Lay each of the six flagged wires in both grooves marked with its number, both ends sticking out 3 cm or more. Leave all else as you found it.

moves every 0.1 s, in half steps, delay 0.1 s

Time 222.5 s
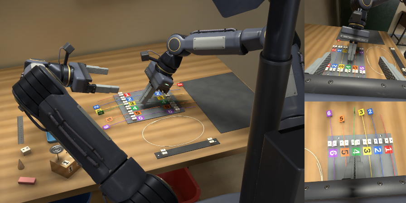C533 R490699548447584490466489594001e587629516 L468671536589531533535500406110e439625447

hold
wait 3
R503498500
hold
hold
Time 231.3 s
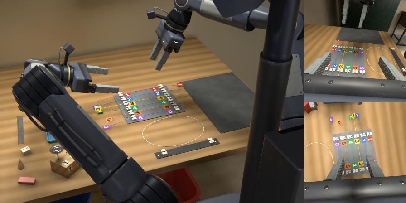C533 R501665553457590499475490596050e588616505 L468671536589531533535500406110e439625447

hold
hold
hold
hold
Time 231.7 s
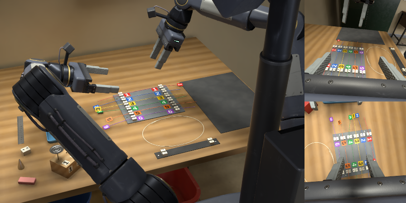C533 R501665553457590498475490596050e588616505 L468671536589531533535500406110e439625447

hold
hold
hold
hold
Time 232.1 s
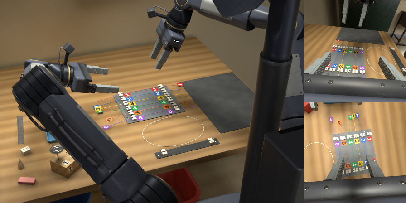C533 R501665553457590498475490596050e588616505 L468671536589531533535500406110e439625447

done
